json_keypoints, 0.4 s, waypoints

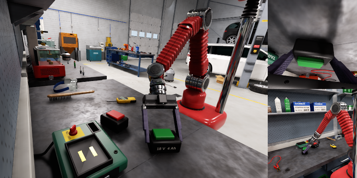R 587 207 38, 34 60 -73, -87 50 1, 110. Camera 936 452 358, -59 -74 -32, -80 60 7
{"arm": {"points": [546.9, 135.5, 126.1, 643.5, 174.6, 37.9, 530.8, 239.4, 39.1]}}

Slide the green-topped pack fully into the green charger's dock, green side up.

{"arm": {"points": [556.2, 134.1, 197.2, 647.6, 173.8, 110.1, 553.6, 234.6, 111.1]}}
